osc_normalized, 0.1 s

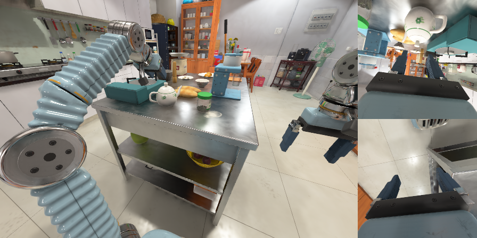R 424 -202 39, 0 0 -100, 0 100 0, 94. L 538 350 184, 79 11 -60, -14 99 0, 50. Camera 54 36 297, 78 34 -52, 40 -92 0

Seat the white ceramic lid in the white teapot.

[0.000, 0.000, 0.000, 0.000, 0.000, 0.000, -1.00, -0.007, 0.000, 0.011, 0.000, 0.000, 0.000, -0.07]
